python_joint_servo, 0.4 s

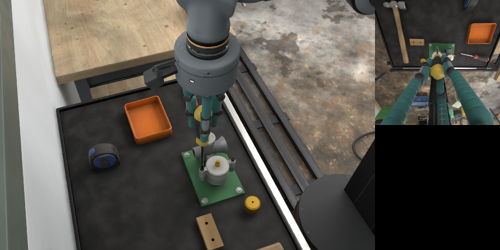R joints -33 38 58 37 -33 102 100, 689 33 1204, 1 -2 -100, 69 -73 2, 31. Torso joints 984. Base. Camera 850 456 1775, -18 -60 -78, -95 32 -2
arm.servo_j([-0.571, 0.662, 1.015, 0.637, -0.578, 1.785, 1.740])
arm.gripper.move(0.031)
torso.move(0.984)
base.move(0.000, 0.000, 0.000)

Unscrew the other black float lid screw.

arm.servo_j([-0.502, 0.583, 0.922, 0.837, -0.500, 1.624, 0.864])
arm.gripper.move(0.001)
